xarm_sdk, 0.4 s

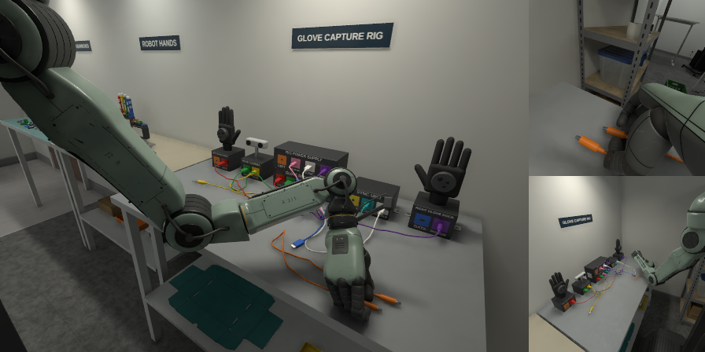R 379 -499 -2, 4 -42 -91, -99 -13 1, 11, tips 22 35 128, 24 78 131, 8 53 89, -13 48 80. Base. Camera -71 -559 467, 74 53 -40, 59 -81 1
arm.set_servo_cartesian([379.5, -499.0, -1.6, 179.2, -24.9, -82.0])
arm.set_gripper_position(81)
arm.move_thumb(22.1, 35.3, 128.4)
arm.move_index(23.6, 77.7, 130.6)
arm.move_middle(8.3, 52.9, 88.9)
arm.move_ring(-13.4, 48.5, 79.6)
base.move(0.0, 0.0, 0.0)

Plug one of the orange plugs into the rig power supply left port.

arm.set_servo_cartesian([379.4, -499.0, -1.8, 179.2, -24.9, -82.0])
arm.set_gripper_position(26)
arm.move_thumb(22.1, 40.3, 128.7)
arm.move_index(23.6, 72.7, 130.6)
arm.move_middle(8.3, 52.1, 88.2)
arm.move_ring(-13.4, 48.0, 79.2)
